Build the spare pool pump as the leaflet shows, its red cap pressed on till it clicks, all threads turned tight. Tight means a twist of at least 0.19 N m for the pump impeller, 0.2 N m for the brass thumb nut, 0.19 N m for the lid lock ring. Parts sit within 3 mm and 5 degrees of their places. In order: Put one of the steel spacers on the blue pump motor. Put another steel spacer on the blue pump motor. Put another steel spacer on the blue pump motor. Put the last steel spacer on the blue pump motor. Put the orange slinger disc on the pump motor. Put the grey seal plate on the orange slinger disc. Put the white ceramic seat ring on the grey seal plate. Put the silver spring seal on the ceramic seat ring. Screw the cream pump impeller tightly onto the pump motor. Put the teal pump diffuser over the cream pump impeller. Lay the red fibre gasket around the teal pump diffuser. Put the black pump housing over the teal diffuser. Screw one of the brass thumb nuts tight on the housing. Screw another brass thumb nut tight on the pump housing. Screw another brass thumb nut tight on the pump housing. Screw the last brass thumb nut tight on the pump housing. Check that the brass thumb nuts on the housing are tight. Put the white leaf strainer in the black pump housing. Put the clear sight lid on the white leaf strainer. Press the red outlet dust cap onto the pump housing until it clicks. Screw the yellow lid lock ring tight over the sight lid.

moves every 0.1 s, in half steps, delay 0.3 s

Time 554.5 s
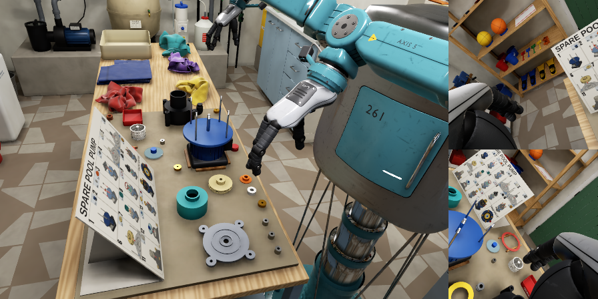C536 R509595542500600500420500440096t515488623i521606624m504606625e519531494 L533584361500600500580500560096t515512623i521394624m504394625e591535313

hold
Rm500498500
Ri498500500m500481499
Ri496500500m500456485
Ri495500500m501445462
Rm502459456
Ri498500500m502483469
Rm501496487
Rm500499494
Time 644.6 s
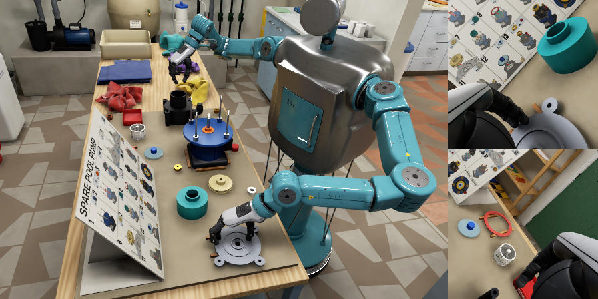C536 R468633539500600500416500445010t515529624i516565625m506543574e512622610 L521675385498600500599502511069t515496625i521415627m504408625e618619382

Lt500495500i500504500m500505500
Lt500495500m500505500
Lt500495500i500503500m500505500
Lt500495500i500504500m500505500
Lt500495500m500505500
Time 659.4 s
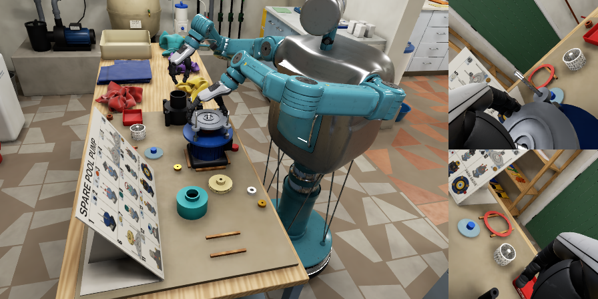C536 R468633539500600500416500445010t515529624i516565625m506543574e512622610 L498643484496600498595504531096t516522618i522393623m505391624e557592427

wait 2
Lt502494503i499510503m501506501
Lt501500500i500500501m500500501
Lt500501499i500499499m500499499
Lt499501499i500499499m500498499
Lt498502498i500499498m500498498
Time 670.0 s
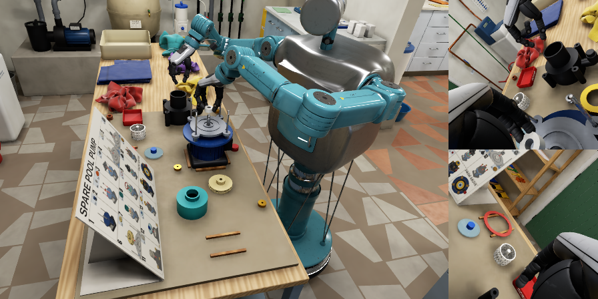C536 R468633539500600500416500445010t515529624i516565625m506543574e512622610 L499629482500600500585500448023t515473624i524436625m506435624e565591413

L500520500
L500522500
L500522500
L500520500e500504497
L500522500e500504497
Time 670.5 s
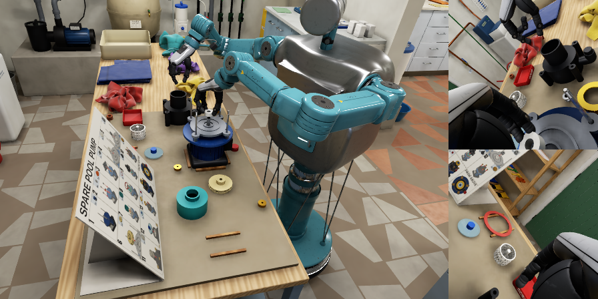C536 R468633539500600500416500445010t515529624i516565625m506543574e512622610 L499634482501600501585499448023t515473624i524436625m506435624e565594413

L500522500
L500522500
L500524500
L500524500
L500514500
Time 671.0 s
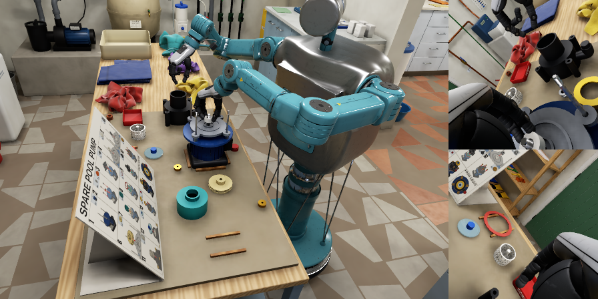C536 R468633539500600500416500445010t515529624i516565625m506543574e512622610 L499640482501600501585499448023t515473624i524436625m506435624e564597412

hold
hold
Lt500495499i500503499m500502500
Lt500501500i500501500m500501500
Li500499500m500499500
Lt500501500i500498500m500498500
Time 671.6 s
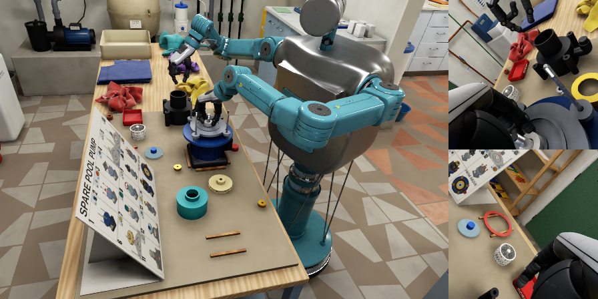C536 R468633539500600500416500445010t515529624i516565625m506543574e512622610 L499643482501600501585499448023t515473624i524436625m506436624e564599412

Lt500501500i500497500m500497500
Lt500502500i500497500m500496500
Lt500503500i500497500m500496500
Lt500501500m500496501
Li500497500m500498501
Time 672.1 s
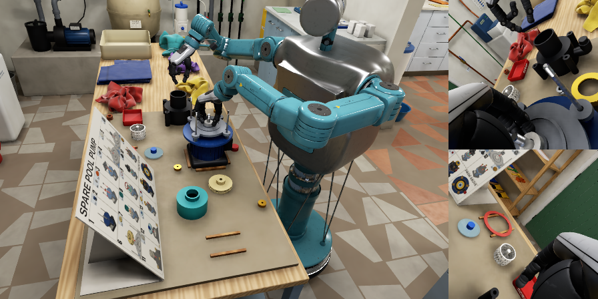C536 R468633539500600500416500445010t515529624i516565625m506543574e512622610 L499643482501600501585499448027t515476624i524433625m506434624e564599412

hold
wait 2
Rt500498501i499502501m500500501
Rt500490502i500512502m499501509
Rt500476502i502525502m498514535
Rt500467499i505533499m499537547
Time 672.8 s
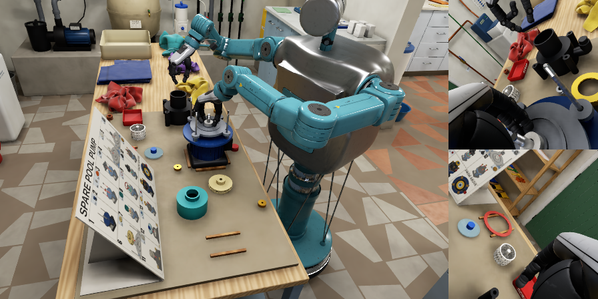C536 R468633539500600500416500445011t515529624i516565625m506543574e512622610 L499643482501600501585499448033t515477624i524429625m506430625e564599412

Rt501469497i507527497m499558538
Ri506516497m502543517
Rm502526501
Rm501512499
hold
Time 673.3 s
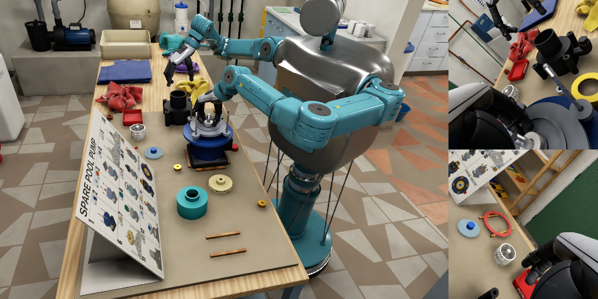C536 R468633539500600500416500445093t515490624i522603625m505595626e512622610 L499643482501600501585499448033t515477624i524429625m506430625e564599412

hold
Rm500501500
R503512494500496500500t500510501i500495501m500494500 L500486500
R508534486500488500500t500515501i500489501m500488500 L500458497
R513560477500476500500t499514501i501488501m500488500 L500424497500494500500
R520584467500466500500t499512500i501489500m500488500 L503396497500486500500e503436508
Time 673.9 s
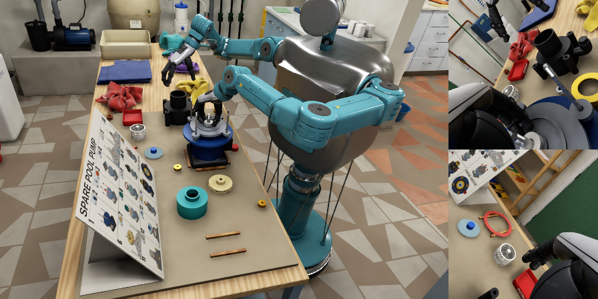C536 R468633539500600500417500445096t516488623i523605624m506606625e512623610 L499643482501600501585499448033t515477624i524429625m506430625e564598412

R525598461500462500500t500513500i500489500m500488500 L519398477500480500500e519430491
R525602461500462500500t500512500i500490500m500488500 L546426439500472500500
R523588464500466500500t500512500i500489500m500488500 L567462407500466500500
R516564471500474500500t500510500i500489500m501488500 L575484395500468500500
R509538484497484500500t500499500i500496500m501497500 L578496395499470499500
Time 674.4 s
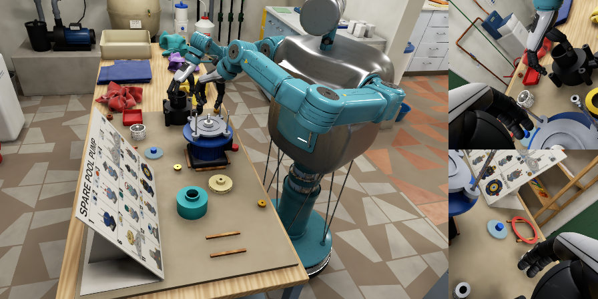C536 R472650532500600501432501427065t515508624i524588626m506589625e516633608 L501623480501600501590499455033t515477624i524429625m506430625e566586412

R504518496t500503499i500498499m500498499 L579502394499470499500
R500504500500500500500t500500499i500497500m500498500 L578502392499470499500e608502436
Rt500504500i500495500m500495500 L578502392500470497500
Rt500501500i500499500m500499500 L578502392500472497500
Rt500506499i500497499m500498499 L578504392500472497500
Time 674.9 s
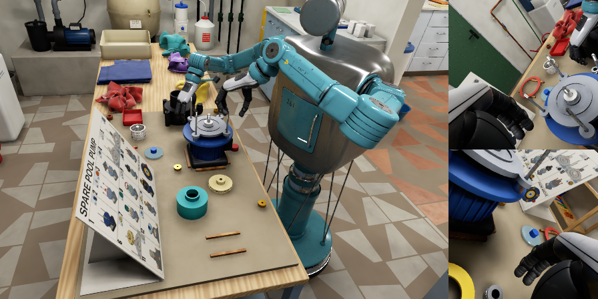C536 R476665526500600500448500415043t515518624i524576626m507576625e521640607 L520617453500600501599500484033t515477624i524429625m506430625e589584392

Rt500499500i500499500m499500500 L578504392499470499500
Rt500502500i500497500m500498500 L579504394499470499500
Rt500505500i500496500m500496500 L579510394499470499500
Rt500500501i500499500m501500500 L576520394499472499500
Ri500501500m500501500 L575530395499472499500
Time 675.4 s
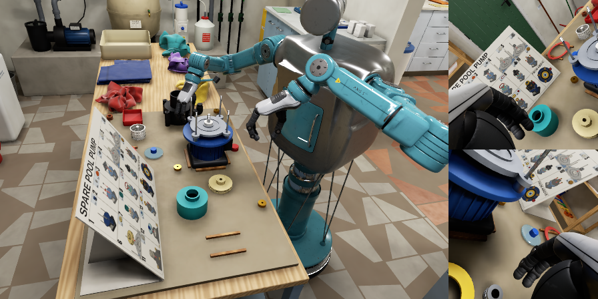C536 R476665526500600500448500415034t515523624i524572625m506572625e520639607 L541618424500600501599500511033t515477624i524429625m506430625e620588381

L572536398500470500500
L571542402500470500500
L570544404499472499500
L562540415499476499500
L547530437499482499500
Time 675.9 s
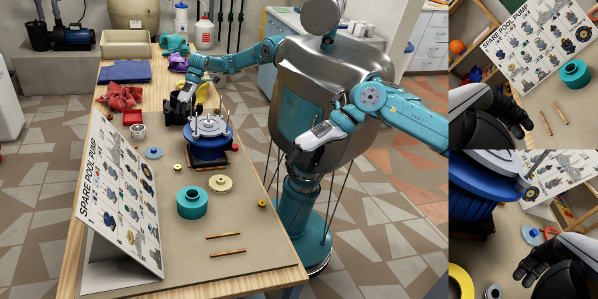C536 R476665526500600500448500415033t515523625i524571625m506572625e520639607 L564625393499600501592500540033t515477624i524429625m506430625e657597386

L527518462499488499500e525508512
L511508485e509506502
Le501502501
L500498500
hold
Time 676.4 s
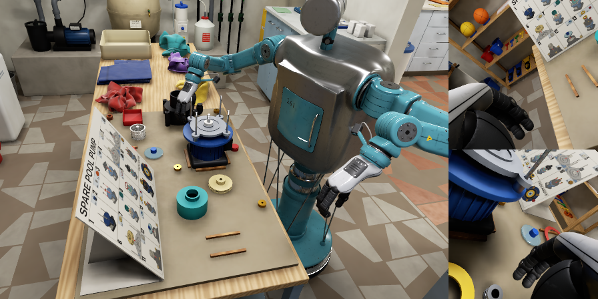C536 R476665526500600500448500415034t515523625i524571625m506572625e520639607 L576633377500600500584500555033t515477624i524429625m506430625e668599392

R501512496
R502528489500498500500
R504542484
R502548483
R502546489
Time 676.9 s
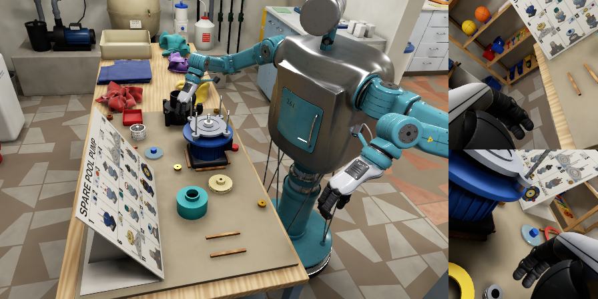C536 R476667525500600500448500415034t515523625i524571625m506572625e521641606 L576633376500600500583500555033t515477624i524429625m506430625e668599392

R501540496
R501528499
hold
hold
R500500500
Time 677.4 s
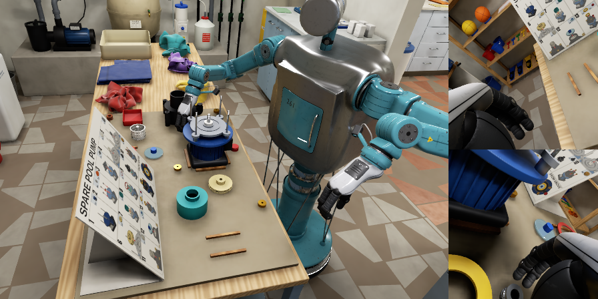C536 R477679522500600500448500414034t515523625i524571625m506572625e523645604 L576633376500600500583500555033t515477624i524429625m506430625e668599392

Rt500506499i500496500m500496500
hold
Rt500506500i500495500m500496501
Ri500495500m500496500
Rt500503500i500495500m500495500
Rt500504500i500495500m500495500
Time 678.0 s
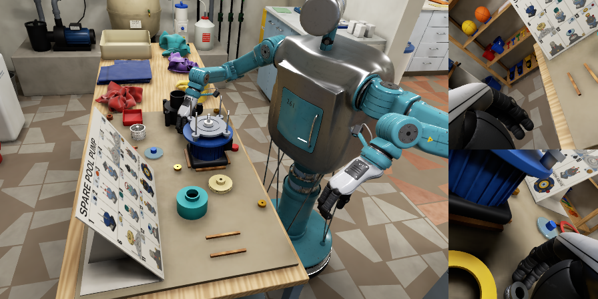C536 R477679522500600500448500414024t515528624i524567625m506568625e523646604 L576633376500600500583500555033t515477624i524429625m506430625e668599392

Rt500500499i500501500m500495500
Rt500503499i499499499m500500499
Rt501507498i499497499m500499499
Rt501509498i499496499m500499499
Rm500497499
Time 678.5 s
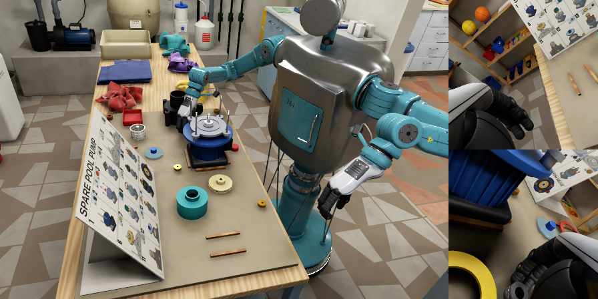C536 R477679522500600500448500414020t515528624i524564625m506563626e523646604 L576633376500600500583500555033t515477624i524429625m506430625e668599392

Rt500506499
Rt500506499i500495499
hold
Rt501507498
R500486500t501509498i499495499m500496499
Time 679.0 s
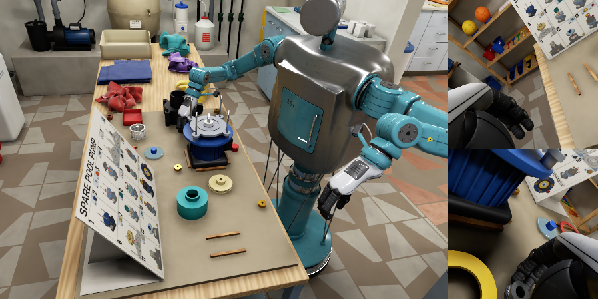C536 R477679522500600500448500414019t515530624i524564625m506564625e523646604 L576633376500600500583500555033t515477624i524429625m506430625e668599392

R500458497
R504426490500496500500
R511398480500492500500
R516382474500490500500t501509497i499494498m500496498e441466473
R517374470500490500500t501510497m500495498e433464460
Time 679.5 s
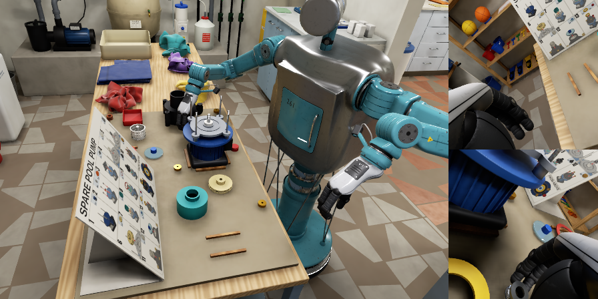C536 R477671521500600500449500414018t515530624i524563626m507564625e520643604 L576633376500600500583500555033t515477624i524429625m506430625e668599392

R517374470500490500500e429460448
R516374471500490500500
R518376465499490499500
R522378458499488499500e432430429
R532404442500488500500e444420434
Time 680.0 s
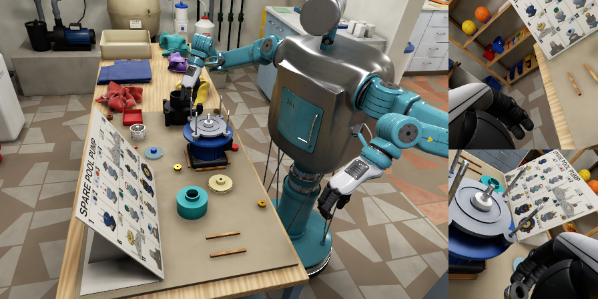C536 R481641514499600500457500410018t515530624i524563625m507563625e506634596 L576633376500600500583500555033t515477624i524429625m506430625e668599392

R545448419500490500500e456434432
R553496404499490499500e470472426
R553538404497490500500
R544556420497490500500
R533550443497492500500
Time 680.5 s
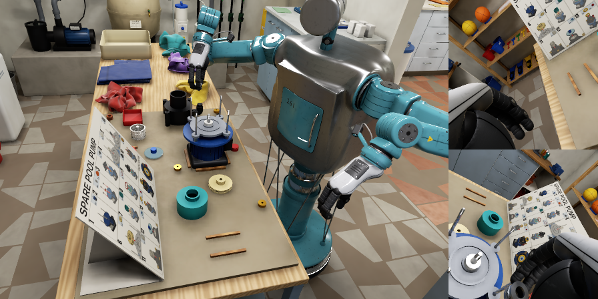C536 R490618498500600501466501406018t515530624i524563625m507563625e490617577 L576633376500600500583500555033t515477624i524429625m506430625e668599392

R520532467
R508514486
hold
R500500500500498500500
hold
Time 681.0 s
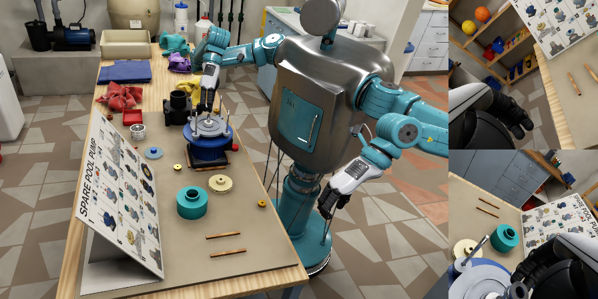C536 R499629482500600500472500404018t515530624i524563625m507563625e488622562 L576633376500600500583500555033t515477624i524429625m506430625e668599392

hold
R500508500497500497500
R500516500
R500520500
R500520500499500499500
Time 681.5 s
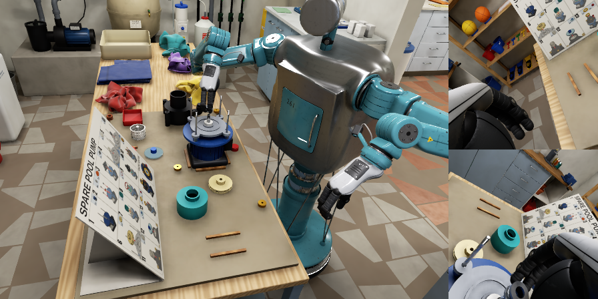C536 R499630482501600500473500404018t515530624i524563625m507563625e488623563 L576633376500600500583500555033t515477624i524429625m506430625e668599392

R500520500
R500520500
R500520500
R500520500
R500522500
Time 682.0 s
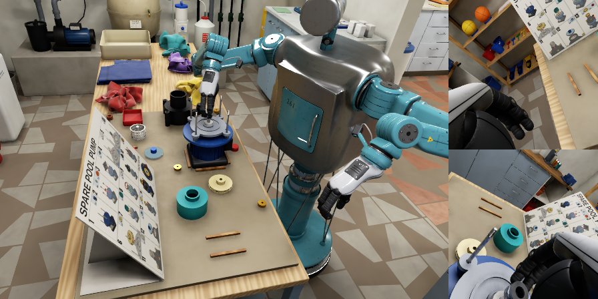C536 R499635482502600498472499404018t515530624i524563625m507563625e490626565 L576633376500600500583500555033t515477624i524429625m506430625e668599392

R500520500
R500514500t502510497
hold
hold
Rt501508498i499496499m500497499
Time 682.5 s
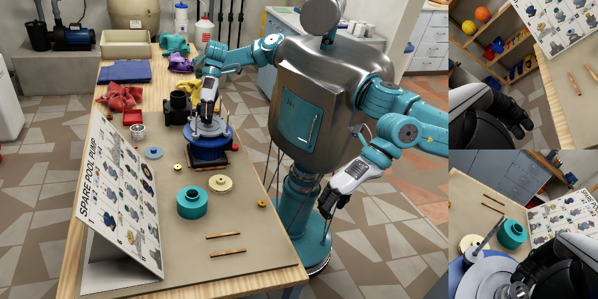C536 R499640482502600498472499404018t515530624i524563625m507563625e491629567 L576633376500600500583500555033t515477624i524429625m506430625e668599392

Rt500503500i500499500m500499500
Rt500499500i500501500m500501500
Rt500499500i500501500m500501500
Rt500498500i500502500m500502500
Rt500498500i500502500m500503500
Rt500497500i500503500m500503500
Rt500498500i500503500
Rm500502500
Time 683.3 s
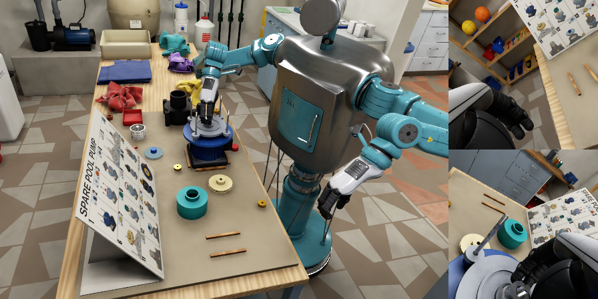C536 R499640482502600498472499404022t515528624i524565626m507565625e491629567 L576633376500600500583500555033t515477624i524429625m506430625e668599392

Rt500499500
hold
hold
R500472503 L482508519500502500500t500503500i500498500m500497500
R496440507500502500500 L462518541500506500500
R484416526500512500500 L442530563500510500500
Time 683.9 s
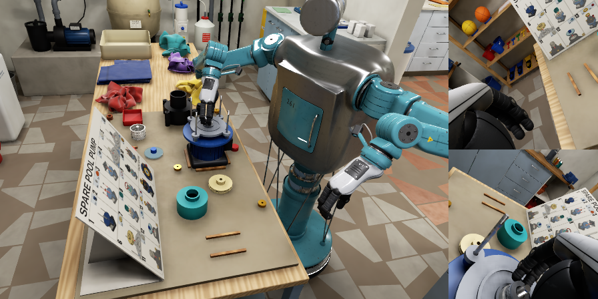C536 R499640482502600498472499404028t515525624i524568626m507569625e491629567 L576633376500600500583500555033t515477624i524429625m506430625e668599392

R471408552503524500500 L428536578500512500500
R455426581501532501500 L421538588500512500500e409496460
R442454601500536500500 L419540591501512501500e395496466
R438478614501536499500 L416538591499514501500e386506471
R440494616503536500500 L419540591500514500500e377514479
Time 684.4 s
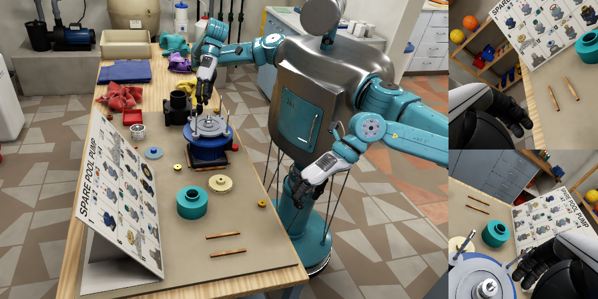C536 R493621493501600499458499409028t515525624i524569626m507569625e488617571 L561641393500600500588499548038t515480624i524427625m506427625e652599384

R438508614501536501500 L420540590501512501500e374518492
R438518611501536501500 L419540588501512501500e373520505
R446534597501532501500 L426536584500512500500e384520513
R458548578501528501500 L432532576499512501500e395520523
R468552561501524501500e585380565 L434534575499512501500e399522530
